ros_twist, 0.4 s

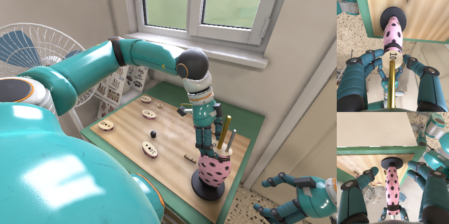R 428 -180 122, -10 55 -83, -98 -19 0, 64, tips 0 -41 145, 12 40 147, -12 40 147. L 406 -17 219, 8 -40 -91, 98 18 1, 41, tips 0 30 146, 12 -27 146, -12 -31 147. Base. Camera 118 -119 564, 55 55 -63, 71 -71 -1

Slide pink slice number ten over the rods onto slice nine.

right_twist: {linear: {x: 0.000, y: 0.000, z: 0.000}, angular: {x: 0.00, y: 0.00, z: 0.00}}
right_gripper: {position: 0.065}
right_thumb: {thumb_x: 0.000, thumb_y: 0.000, thumb_z: 0.000}
right_index: {index_x: 0.000, index_y: 0.000, index_z: 0.000}
right_middle: {middle_x: 0.000, middle_y: 0.000, middle_z: 0.000}
left_twist: {linear: {x: 0.000, y: 0.000, z: -0.005}, angular: {x: 0.00, y: 0.00, z: 0.00}}
left_gripper: {position: 0.053}
left_thumb: {thumb_x: 0.000, thumb_y: 0.019, thumb_z: 0.001}
left_index: {index_x: 0.000, index_y: -0.019, index_z: 0.000}
left_middle: {middle_x: 0.000, middle_y: -0.016, middle_z: 0.000}
cmd_vel: {linear: {x: 0.000, y: 0.000}, angular: {z: 0.000}}
